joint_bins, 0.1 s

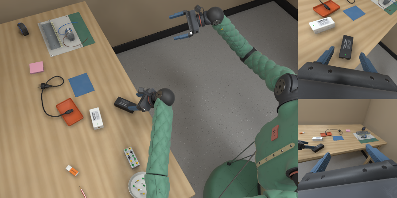R joints 8 56 29 130 -115 69 -8, 648 -526 290, 93 21 -31, 32 -89 32, 110. L joints 76 17 -78 108 -146 84 69, 791 -176 91, 71 -22 -67, -29 -96 0, 79. Torso joints 515. Camera 646 519 1205, 6 -54 -84, -99 -15 3

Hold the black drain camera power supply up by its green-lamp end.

128 128 128 128 128 128 128 255 128 128 128 128 128 128 128 183 128
